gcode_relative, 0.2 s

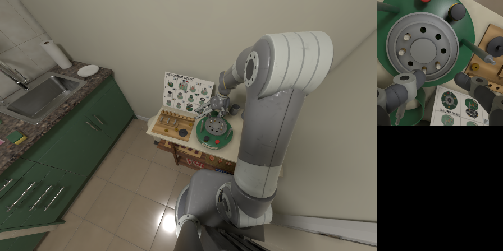R 540 123 1045, -2 7 -100, -26 96 7, 40, tips 0 -33 176, 30 124 158, 0 31 178, -30 122 159. Base. Camera 8 172 1709, 53 12 -84, 23 -97 0

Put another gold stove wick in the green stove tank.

G91 G1 X15.4 Y54.1 Z-12.4 A-0.1 B0.2 C4.9 S40.2
